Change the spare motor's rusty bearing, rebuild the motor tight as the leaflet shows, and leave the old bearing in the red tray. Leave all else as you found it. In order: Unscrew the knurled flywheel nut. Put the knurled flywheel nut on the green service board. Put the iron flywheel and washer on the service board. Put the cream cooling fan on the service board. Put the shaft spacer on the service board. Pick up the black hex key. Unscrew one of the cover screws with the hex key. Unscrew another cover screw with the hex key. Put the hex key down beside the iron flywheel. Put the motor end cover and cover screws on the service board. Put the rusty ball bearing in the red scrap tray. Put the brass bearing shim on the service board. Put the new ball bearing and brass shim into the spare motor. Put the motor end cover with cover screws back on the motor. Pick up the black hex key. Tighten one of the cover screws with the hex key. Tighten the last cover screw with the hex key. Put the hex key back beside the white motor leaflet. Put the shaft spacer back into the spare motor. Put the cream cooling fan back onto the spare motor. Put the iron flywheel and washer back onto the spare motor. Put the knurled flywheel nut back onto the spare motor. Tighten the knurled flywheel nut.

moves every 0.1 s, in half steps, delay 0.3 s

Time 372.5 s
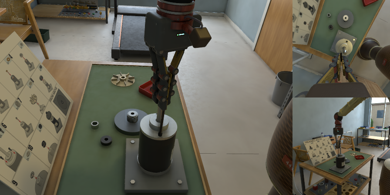C535 R513578363499600499588501548004e603455380

R497494495500396500500
R498496493500382500500
R498496493500380500500
R501496493500380500500
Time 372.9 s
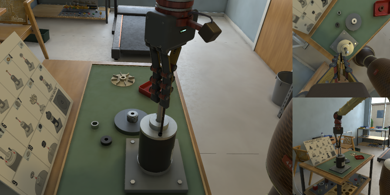C535 R513577362500600500562500579004e603455379

R503496493500378500500
R506496492499378502500
R508496493499378502500
R509496495500378500500
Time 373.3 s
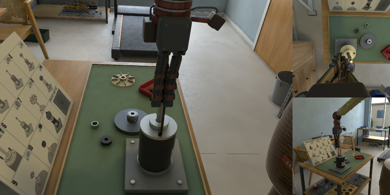C535 R512577360501600500478500598004e602456379

R511498496502378501500
R511498499500378500500
R512496502500378500500
R510496503500380500500
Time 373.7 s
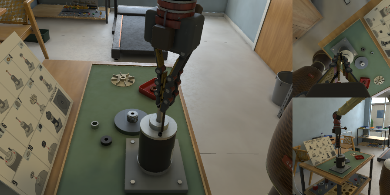C535 R513576359500600500410500543004e603455378

R509498505500388500500
R507498503500428500500
R503496503500472500500
hold
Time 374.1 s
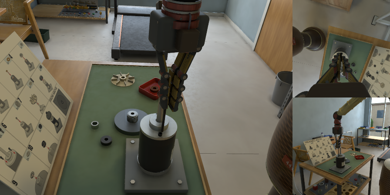C535 R515576359500600500409500458004e605454378

hold
R502504501499518502500
R500510500499538502500
R497508500500564500500
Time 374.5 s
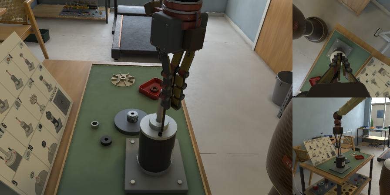C535 R516576359500600500421500439004e605454378

R496500499500588500500
R494500501500600500500
R493500502500604500500
R493500505500604500500
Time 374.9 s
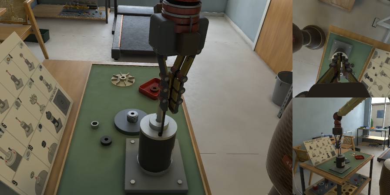C535 R515578359500600500405500470004e604455378

R495500506500604500500
R497500507500602500500
R497500507500602500500
R498500509500604500500
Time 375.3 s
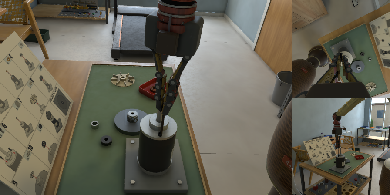C535 R513578359500600500410500543004e603456378

R500500510499604502500
R501500511499604502500
R501500511500596500500
R501500508500560500500
